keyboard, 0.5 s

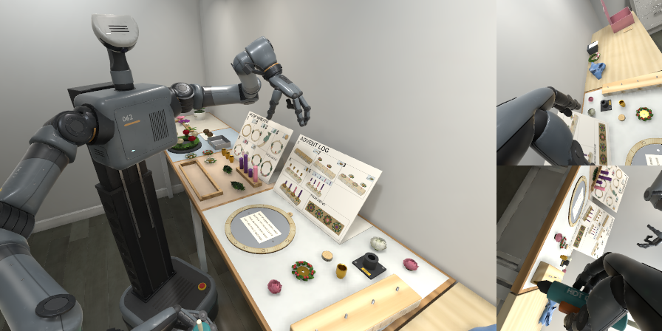R -87 496 227, 89 39 -24, 26 0 97, 35, tips 17 20 124, 26 71 125, 6 70 125, -13 41 61. L 118 240 770, 0 100 0, -86 0 52, 96, tips 17 13 122, 29 -106 123, 6 -107 125, -13 -40 67. Base. Camera 680, -1 47 88, 100 1 0

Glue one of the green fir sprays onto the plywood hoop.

R> x15 L> w1 B 0 0 13.1
